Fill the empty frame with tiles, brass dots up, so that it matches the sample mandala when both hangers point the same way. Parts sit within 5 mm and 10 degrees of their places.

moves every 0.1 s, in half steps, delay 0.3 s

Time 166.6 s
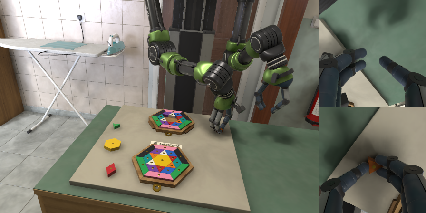C527 R565610431501600500420501440010t500485645i512513647m488512648e505556494 L602583424500600500572501431021t500520645i512481647m488482647e594565514

Rt500507497i500495498m500494497
hold
R498494502t500505498
R498486502t500504499i500497500m500496499
R498474502
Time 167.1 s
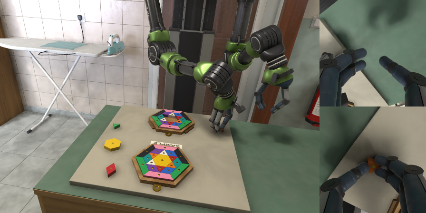C527 R565610431501600500420501440008t500486645i512512646m488509647e505556494 L602583424500600500572501431021t500520645i512481647m488482647e594565514

R498462502i500497499
R487460505500508502500m500495498
R466468512503524505500
R427476524507552513500
R385480537509586523500
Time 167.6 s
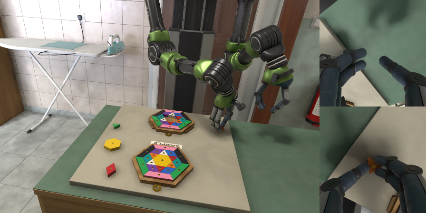C527 R565606431501600500420501440008t500486645i512512647m488510647e505556494 L602583424500600500572501431021t500520645i512481647m488482647e594565514

R352482546509610531500
R336488554508624535500t500505498
R334496554502624538500t500506498m500495498
R338504554499620541500i500496499m500494498
R360508545496602540500
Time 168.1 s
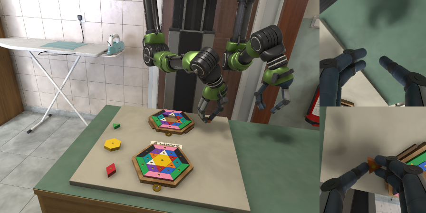C527 R546602436489599508402491485008t500486645i512512646m488509647e494562507 L602583424499600500572501431021t500520645i512481647m488482647e594565514

R395508533495578532500
R435504520494548522500
R466502512497524513500
Rt500505498i500497499m500495498
Rt500504498m500496498
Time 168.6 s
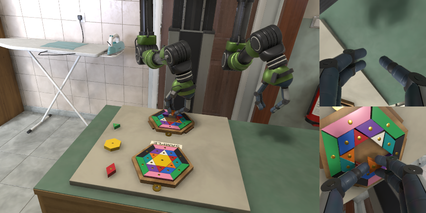C527 R517602446476595521422469554007t500486645i512512646m488509647e486565523 L602583424500600500572501431021t500520645i512481647m488482647e594565513

hold
hold
R500510502500502502500
R500518502
R500522502
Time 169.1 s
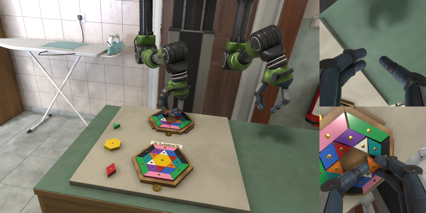C527 R514603447474594521427466559008t500486645i512512646m488509647e486565524 L602583424500600500572501431021t500520645i512481647m488482647e594565513

R500520500
hold
hold
hold
hold
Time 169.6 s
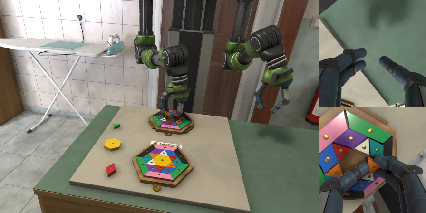C527 R514606447473594522428465560008t500486645i512512646m488509647e486565524 L602583424500600500572501431021t500520645i512481647m488482647e594565513

R498500502t500502499i500499499m500498499
R498502502t500499500i500499500m500499500
Rt500499500i500502500m500502500
R498502502t500497500i500503500m500503500
R499500504t500496500i500504500m500504500
R495500507t500495500i500506500m500509500
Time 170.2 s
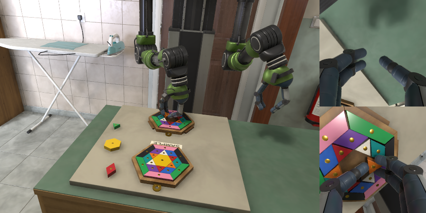C527 R514607447473594522428465560010t500485645i512512647m488510647e486565524 L602583424500600500572501431021t500520645i512481647m488482647e594565513

R492498510t500497500i500504500m500507500
R488498511t500499500
R486498511m500501500
R486498511
hold
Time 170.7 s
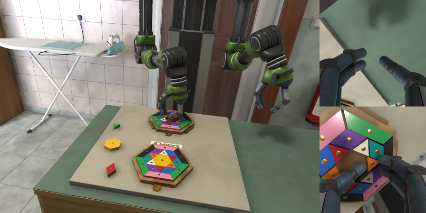C527 R513607448473594522428465560022t500480645i512518646m488519647e485565525 L602583424500600500572501431021t500520645i512481647m488482647e594565513

R493498508
R499494504
R500490502
R502482500
R500476500
